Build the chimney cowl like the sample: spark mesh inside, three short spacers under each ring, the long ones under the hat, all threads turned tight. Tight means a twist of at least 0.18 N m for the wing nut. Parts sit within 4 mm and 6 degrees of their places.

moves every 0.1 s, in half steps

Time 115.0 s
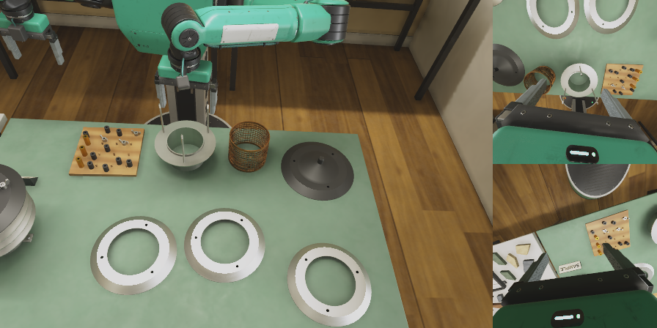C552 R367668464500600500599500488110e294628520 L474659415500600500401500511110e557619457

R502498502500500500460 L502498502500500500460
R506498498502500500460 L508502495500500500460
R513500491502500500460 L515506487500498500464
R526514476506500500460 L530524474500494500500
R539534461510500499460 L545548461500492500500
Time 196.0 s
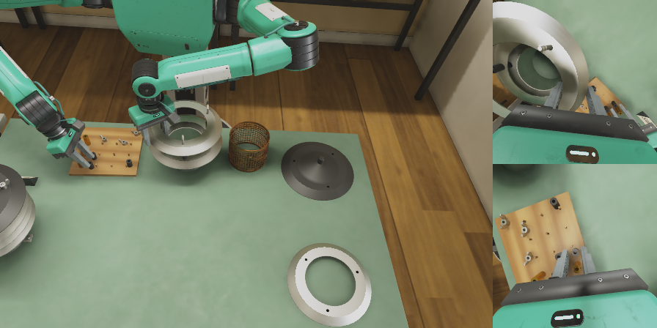C552 R397727420537593496489500401025e316634480 L449703425499600500419499442047e540630445

R502516502 L500540504
R500516502 L500526504
R500514502e500520494 L500516502
R500508502 L502506502
L502500502
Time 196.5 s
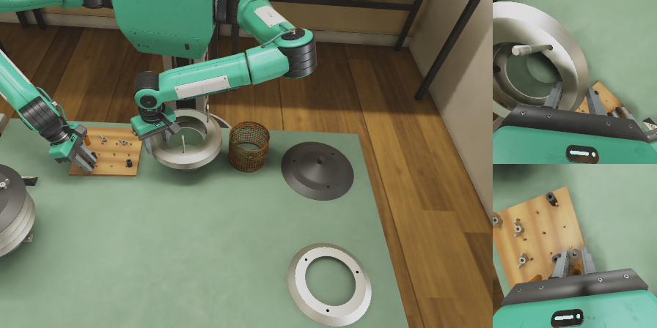C552 R397731420537593496489500401025e316637479 L449711425499600500419499442047e539634443

hold
R500498504500500500475
hold
R502498502
hold
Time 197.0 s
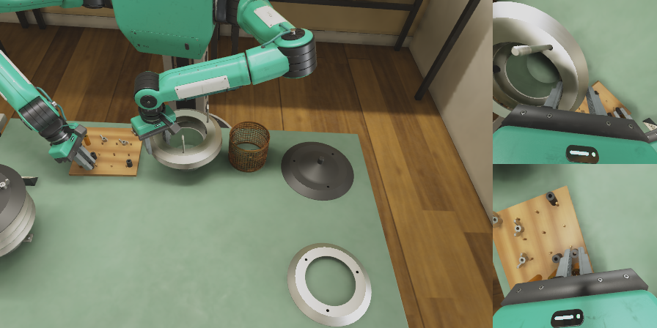C552 R397731420537593496489500401014e316637480 L449711425499600500419499442046e539634443

hold
R500498502
hold
hold
L500498502500500500513
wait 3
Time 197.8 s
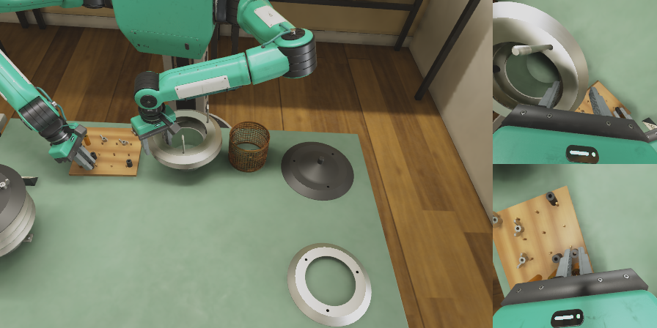C552 R397731420537593496489500401014e316637480 L449711425499600500419499442059e539634443

R502490502 L502488502
R502478502 L502470502
R504466502 L502442504
R510460501 L500418504
R518454501 L512406497500500500503e509456517
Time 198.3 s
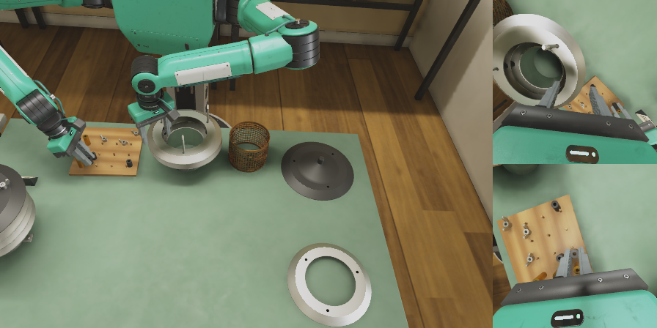C552 R398725420537593496489500401014e316635481 L449699425499600500419499442059e540629445

R526450500 L529406486500496500500
R538450499 L554428474500492500500
R550456500 L579462460500488500500
R558462500 L595490451500486500500
R560464500e540476475 L601504451500486498500e560516526
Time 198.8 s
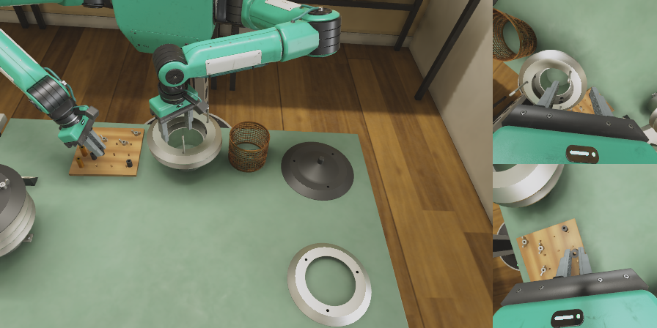C552 R411712420537593496489500401014e321628478 L469684415499600500425499434062e553625452

R560464500e542476475 L597512453500486498500e554516526
R558464500e542480477 L595518453500484498500e550522523
R558466500e542482477 L593524453500482500500e544526521
R558466500 L593528453498482500500e539526519
R558464500 L591530454498484498500e535526518
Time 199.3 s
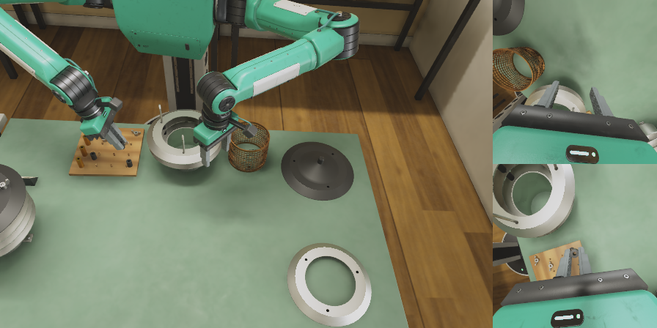C552 R427703419537593496489500401014e333621472 L495691402499600500436499423062e567630459

R558464500 L591532456500486498500e529526514
R558464500 L591532456500486498500e525524512
R558464500 L589530454500484500500e521524511
R558464500 L589530454500484500500e517522509
R556466500 L589532456498484498500
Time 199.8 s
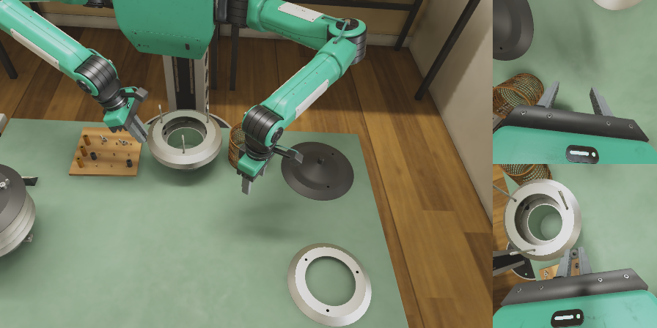C552 R444693419537593496489500401014e345616467 L520700388499600500448500415062e575637464

R556464500 L591530454498484498500
R556464500 L589530454500486498500
R556466500 L589528456500486498500
R554468502 L589530456498484498500
R548470501 L591530454498484500500
